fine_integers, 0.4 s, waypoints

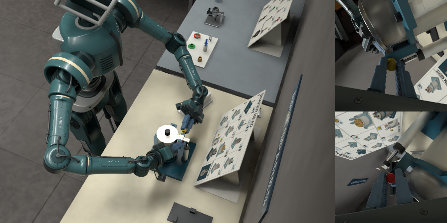R 500 -190 1033, 37 87 -33, -63 -2 -78, 14. L 498 -103 1032, 3 -100 -1, 65 3 -76, 15. Base. Camera 722 -956 2294, -21 57 -79, 92 38 3
49968,-19029,103332,-16687,9249,1361,1442,49830,-10308,103183,6471,18184,-17803,1479,0,0,0

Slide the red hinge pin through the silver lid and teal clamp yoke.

49949,-18636,103426,-16679,9189,1406,0,49922,-10782,103173,6466,18168,-17816,0,5,-1,1
